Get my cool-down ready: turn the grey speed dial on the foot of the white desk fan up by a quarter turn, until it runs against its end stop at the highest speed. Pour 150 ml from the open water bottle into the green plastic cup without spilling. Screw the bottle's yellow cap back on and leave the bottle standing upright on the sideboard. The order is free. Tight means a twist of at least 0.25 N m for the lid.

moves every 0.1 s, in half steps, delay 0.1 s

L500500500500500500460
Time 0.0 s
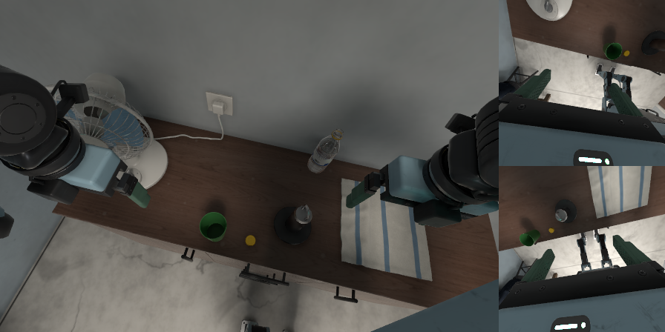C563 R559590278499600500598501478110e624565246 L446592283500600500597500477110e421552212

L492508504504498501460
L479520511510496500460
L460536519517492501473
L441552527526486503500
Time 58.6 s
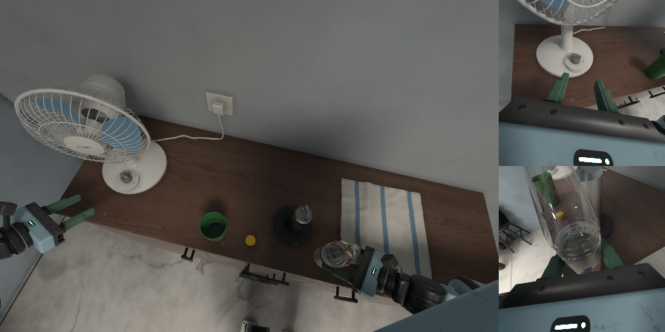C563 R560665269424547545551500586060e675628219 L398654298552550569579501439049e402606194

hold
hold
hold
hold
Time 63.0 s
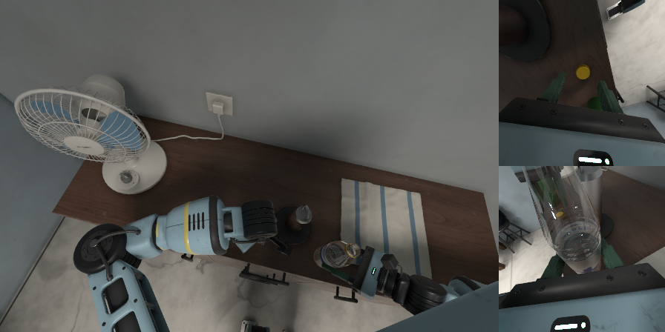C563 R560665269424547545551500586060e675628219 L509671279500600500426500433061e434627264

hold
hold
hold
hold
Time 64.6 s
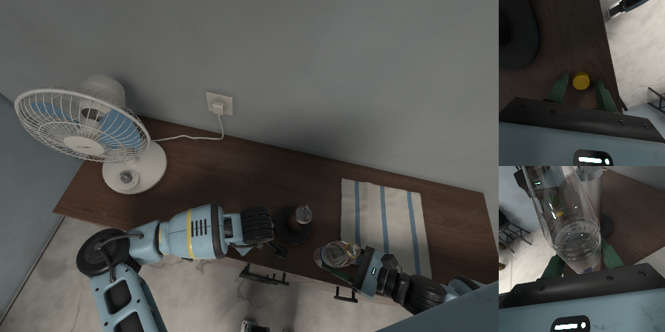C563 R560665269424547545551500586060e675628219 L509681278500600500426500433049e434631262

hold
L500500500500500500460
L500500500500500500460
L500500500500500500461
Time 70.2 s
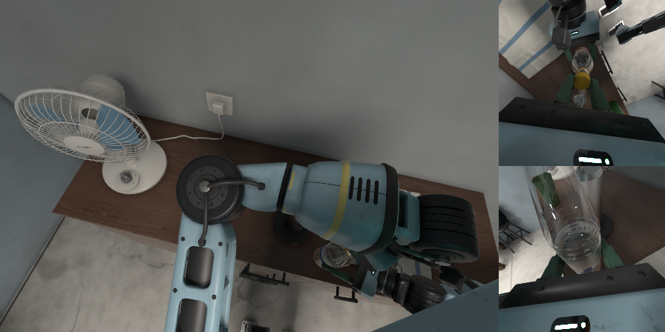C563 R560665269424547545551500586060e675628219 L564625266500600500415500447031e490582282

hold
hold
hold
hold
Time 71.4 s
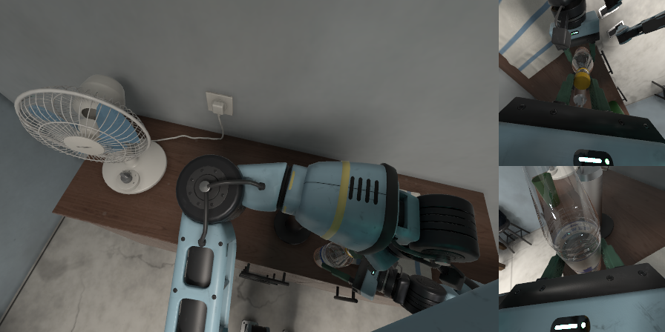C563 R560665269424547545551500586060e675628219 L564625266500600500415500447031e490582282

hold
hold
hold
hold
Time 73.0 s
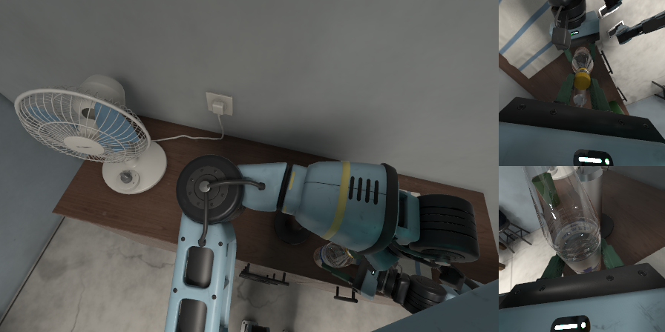C563 R560665269424547545551500586060e675628219 L564625266500600500415500447031e490582282

hold
hold
hold
hold
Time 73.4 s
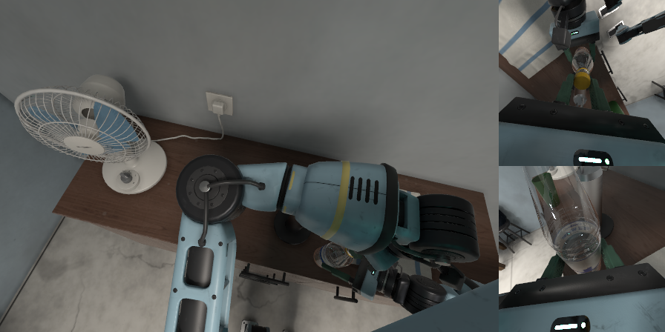C563 R560665269424547545551500586060e675628219 L564625266500600500415500447031e490582282

hold
hold
hold
hold
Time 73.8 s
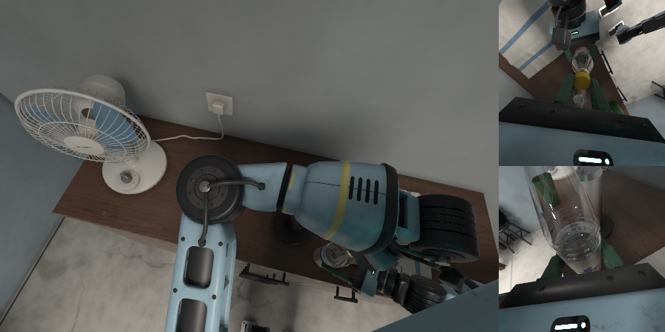C563 R560665269424547545551500586060e675628219 L564625266500600500415500447031e490582282

hold
hold
hold
L498502499
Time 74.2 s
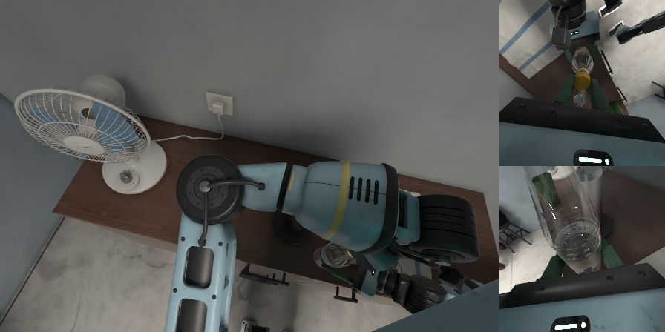C563 R560665269424547545551500586060e675628219 L564625266500600500415500447031e490582282

L497504500
L497508500
L496510499
L497510500
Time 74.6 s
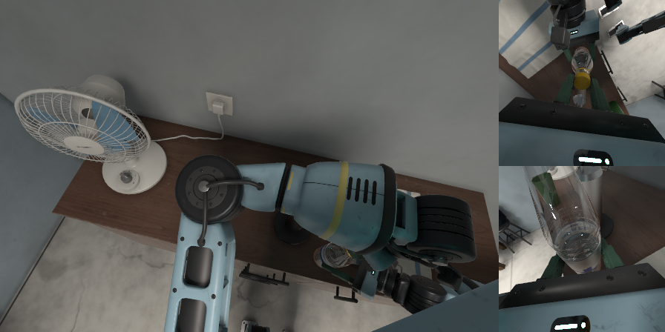C563 R560665269424547545551500586060e675628219 L563626266500600500415500447031e489582283

L500510500
L500510500
L498510499
L500510500
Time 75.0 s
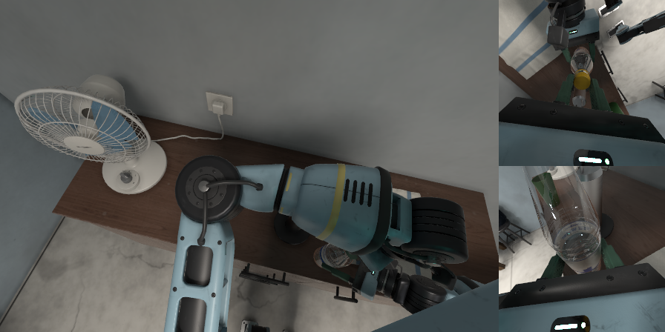C563 R560665269424547545551500586060e675628219 L563628266500600500415500447031e489583283

L500510500
L500508500
hold
L500500500
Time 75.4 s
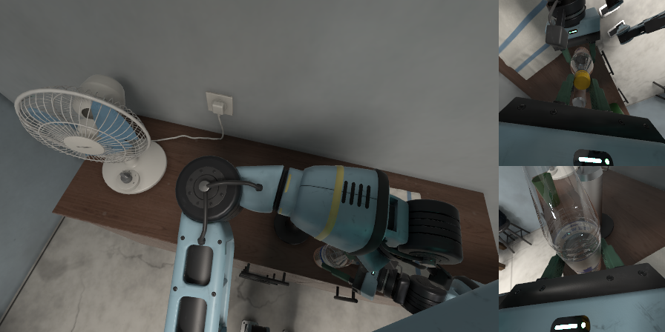C563 R560665268424547545551500586060e675628219 L563630266500600501415500447031e489584283

hold
hold
hold
hold
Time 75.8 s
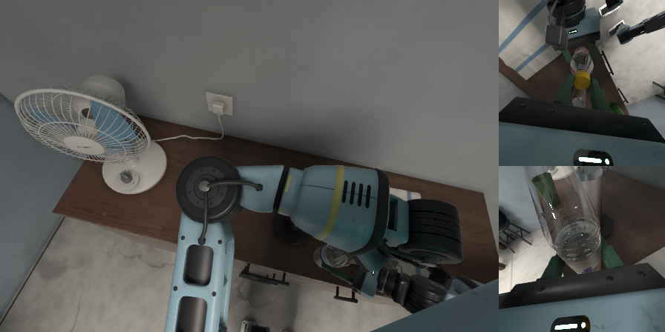C563 R560665268424547545551500586060e675628219 L563630266500600501415500447031e489584283

hold
hold
L498500499499516502500
L498502499499540502500
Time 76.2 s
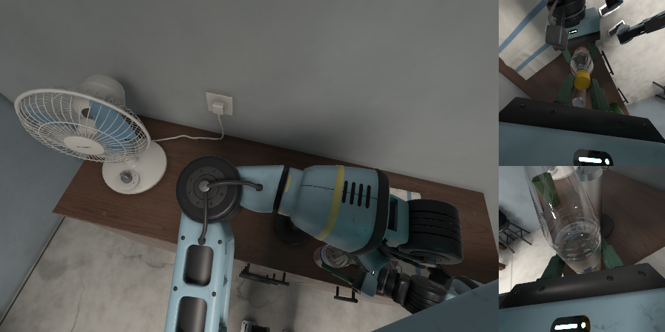C563 R560665268424547545551500586060e675628219 L563630266500600501415500447031e489584283

L500504500499562502500
L498506499499574502500
L498506499499580502500
L498506499499582502500
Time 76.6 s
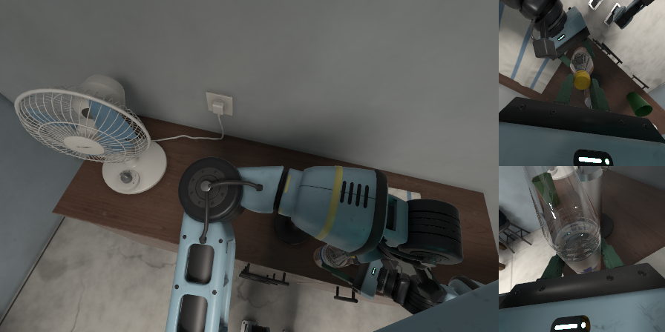C563 R560665268424547545551500586060e675628219 L563630266500600501401500485031e489587284

L498504499499580502500
L498504499499580502500
L498504499499582502500
L500504500499582502500
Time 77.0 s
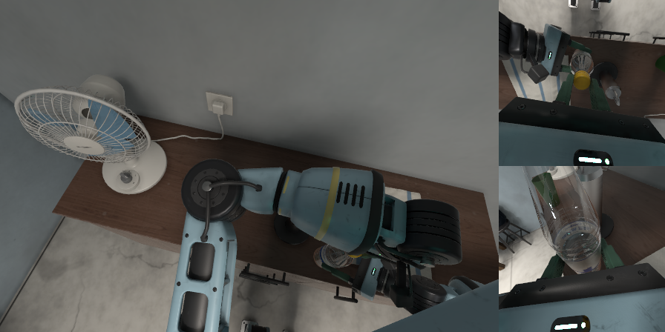C563 R560665268424547545551500586060e675628219 L563630266500600501410500543031e490590284

L500504500499582502500
L498504499499582502500
L498504499500582500500
L498504499500580500500
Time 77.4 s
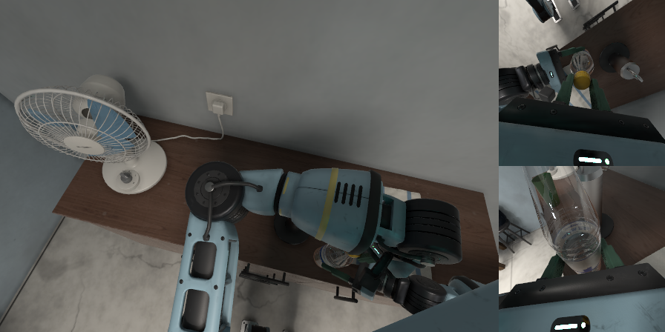C563 R560665268424547545551500586060e675628219 L563630266500600500451500587031e491593285

L500504500499580502500
L500504500499582502500
L500504500499582502500
L498504499499582502500
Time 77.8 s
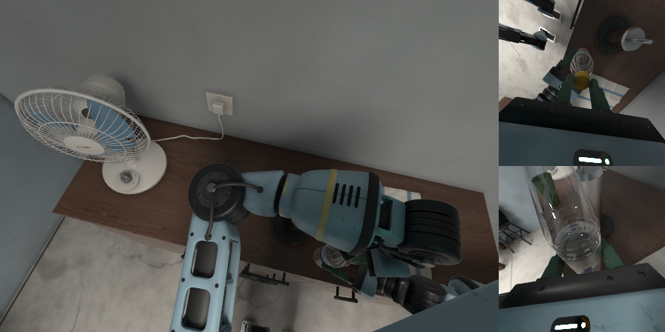C563 R560665268424547545551500586060e675628219 L563630266500600501509499600031e491596285

L498504499497582500500
L498504499497582500500
L498504499499582502500
L498504499499582502500
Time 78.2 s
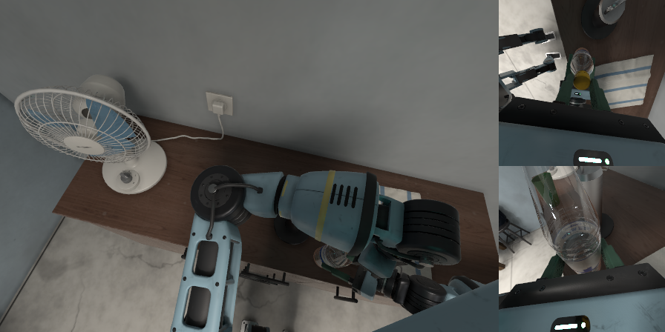C563 R560665268424547545551500586060e675628219 L563630266500600501564499576031e492598285

L498504499499580502500
L498504499498580503500
L498504499498582503500
L498504499499582502500
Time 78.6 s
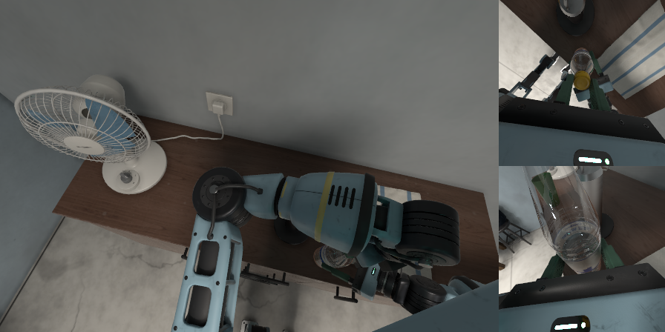C563 R560665268424547545551500586060e675628219 L563630266500600501596499527031e493600285

L498504499499582502500
L498504499498582503500
L500504500498580503500
L500504500499580502500
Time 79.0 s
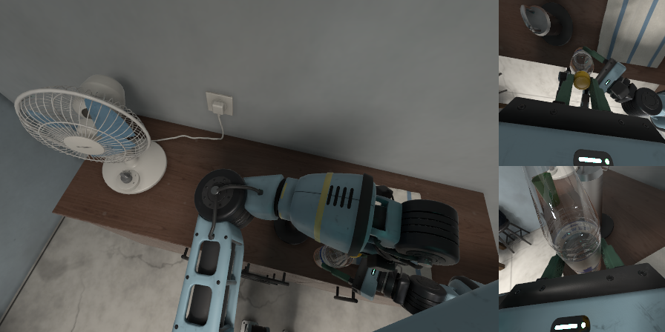C563 R560665268424547545551500586060e675628219 L563630266500600500594500467031e493602285

L498504499500582500500
L498504499500582500500
L498504499499578502500
L500504500499566502500
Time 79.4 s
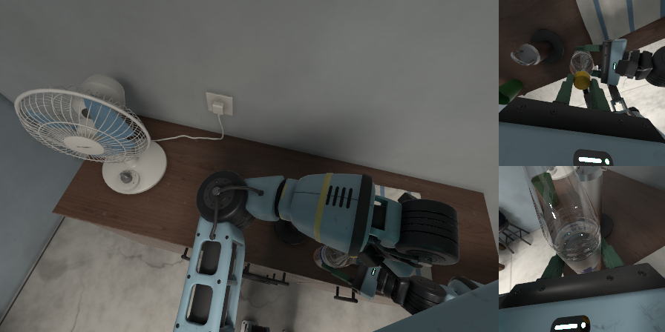C563 R560665268425547546552500585060e675628219 L563630266500600500560500420031e494604285

L500504500500550500500
L501504498500530500500
hold
hold
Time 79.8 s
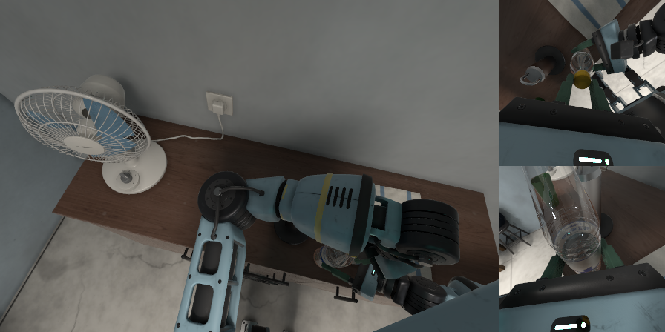C563 R560665268425547546553500585060e675629219 L563631266499600500529501404031e494605285

hold
hold
hold
hold
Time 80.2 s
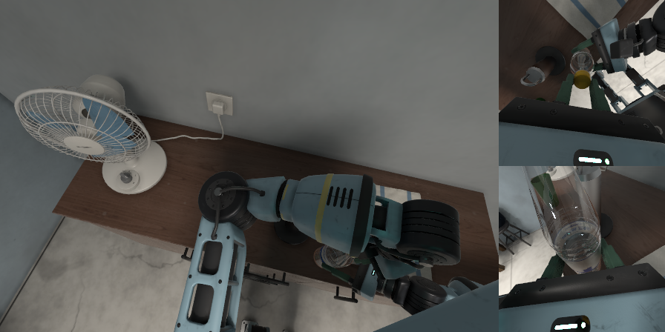C563 R560665268425547546553500585060e675629219 L563631266499600501528501404031e494605285

hold
hold
hold
hold
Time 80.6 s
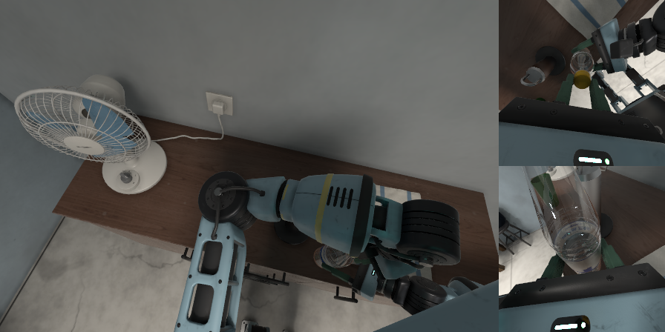C563 R560665268425547546553500585060e675629219 L563631266499600501528501404031e494605285

hold
L500500500500500500500
hold
hold
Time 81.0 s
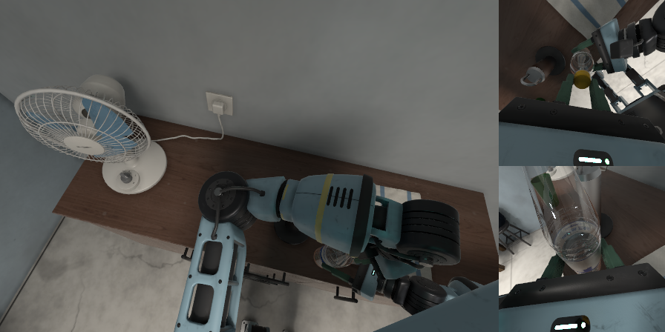C563 R560665269425547546552500585060e675629219 L563631266499600501528501404031e494605285

hold
R498500499500498500532 L500500500500502500529
hold
hold
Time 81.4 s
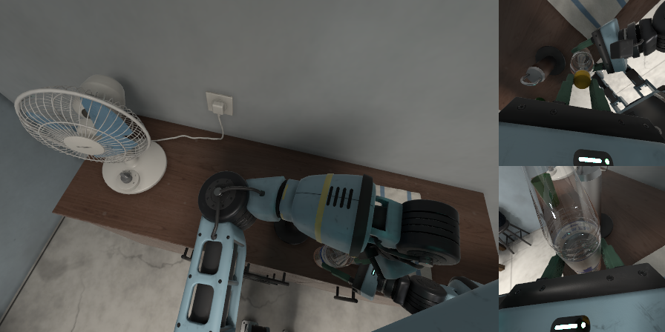C563 R560665269424547546552500585060e675628219 L563631266499600501529501404031e494604285

hold
hold
hold
hold
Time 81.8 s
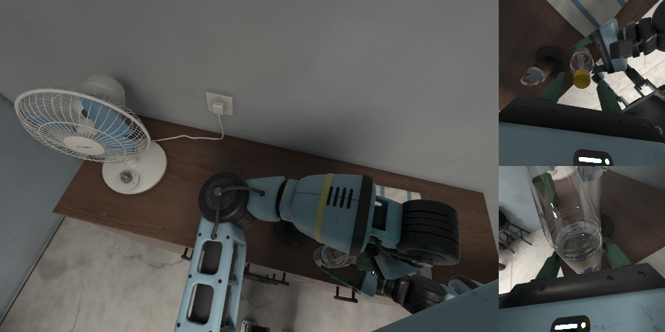C563 R560665268424547545551500586081e675628219 L563631266499600501528501404060e494604285

hold
hold
hold
hold
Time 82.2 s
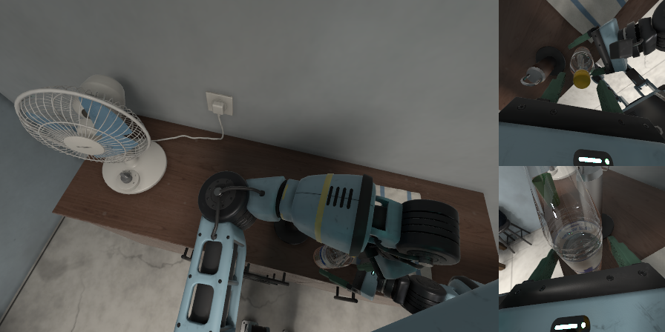C563 R560665268424547545551500586092e675628219 L563631266499600501528501404060e494604285

hold
hold
L498490499500502500500e497484500
L496476499e490460500
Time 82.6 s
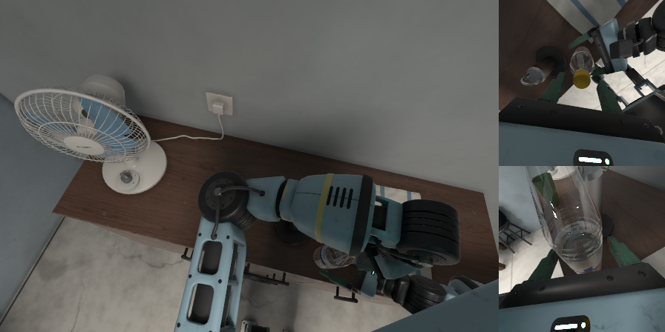C563 R560665268424547545551500586092e675628219 L563631266499600501528501404060e494604285

R509494495 L475460503498502499500e462440500
R520488488 L448452508e432420495
R536476477 L428458507
R551464471 L420468508
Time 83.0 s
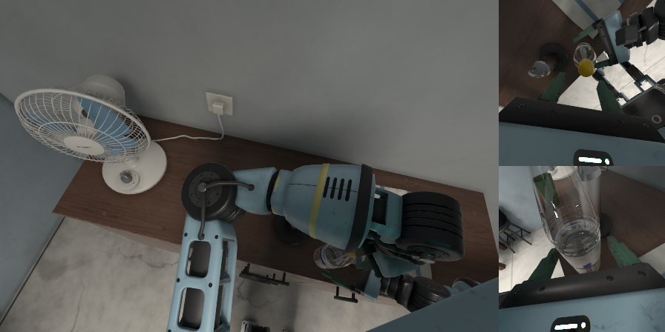C563 R562664267424547545551500586092e676626217 L557623267499600500527500404060e486592285

R562462467 L423484508
R563458468 L434490506
R557460473 L451494504
R546466480 L468496502
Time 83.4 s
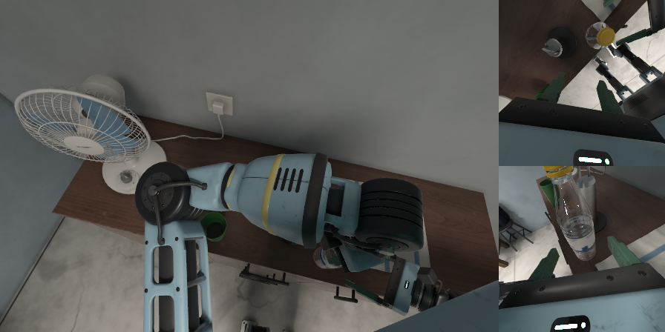C563 R573657262424547545551500586092e686615204 L543619268500600500527500404060e471591283

R536476487 L483498502
R523484493 Le466428476
R512492497
R504496498
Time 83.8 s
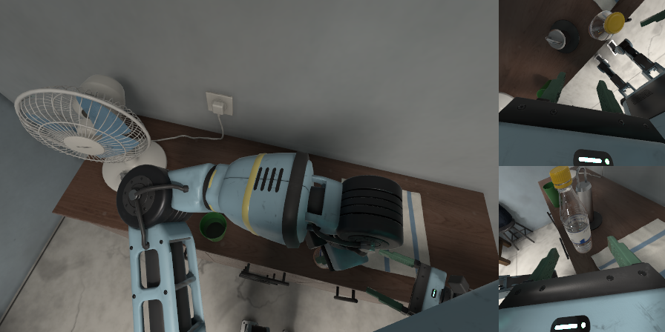C563 R583650258424547545551500586092e689606194 L537619269499600500526500403060e464586281

hold
hold
hold
hold
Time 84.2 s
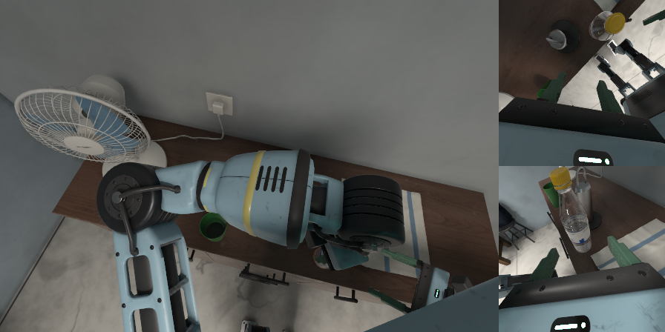C563 R584650258424547545551500586092e690605194 L537618269499600500526500404060e463582280

hold
hold
R500500500
hold
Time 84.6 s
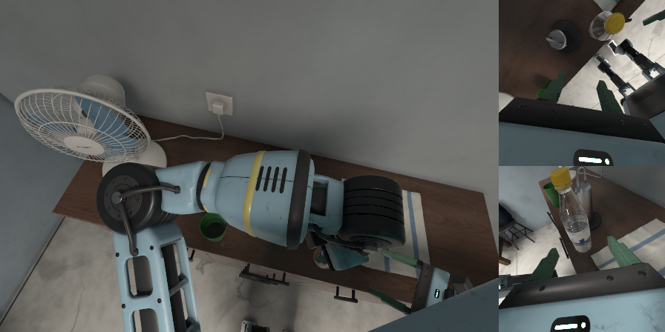C563 R583650258424547545551500586092e690605194 L537618269499600500526500404060e463582280

hold
hold
hold
hold
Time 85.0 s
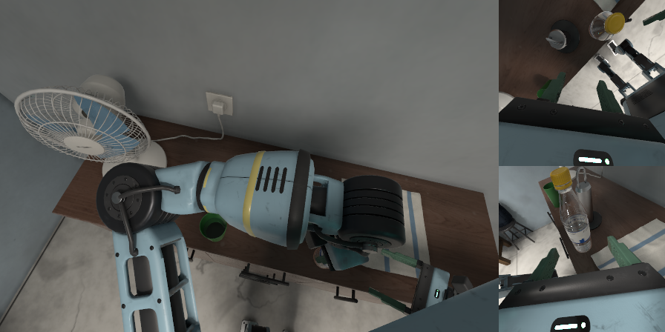C563 R583650258424547545551500586092e690605194 L537618269499600500527500404060e463582280

hold
hold
hold
hold
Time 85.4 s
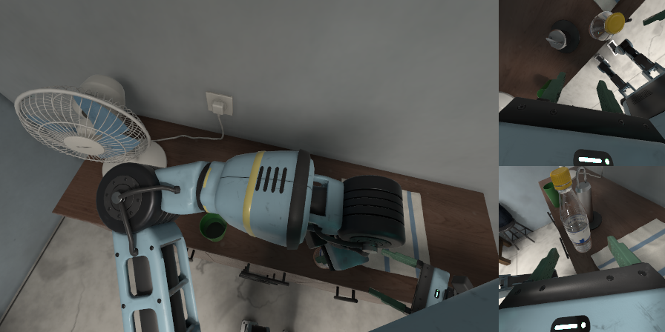C563 R583650258424547545551500586092e690605194 L537618269499600500527500404060e463582280

hold
hold
hold
hold
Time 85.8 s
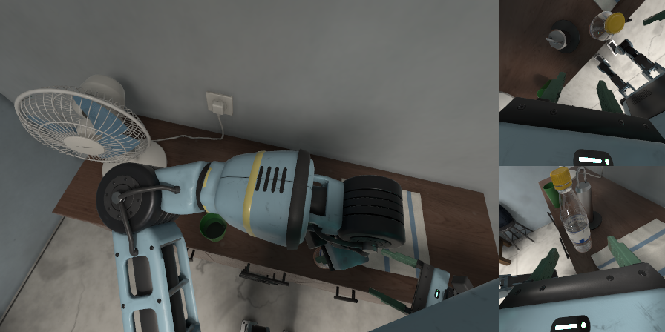C563 R583650258424547545551500586092e690605194 L537618269499600500527500404060e463582280

hold
hold
hold
hold
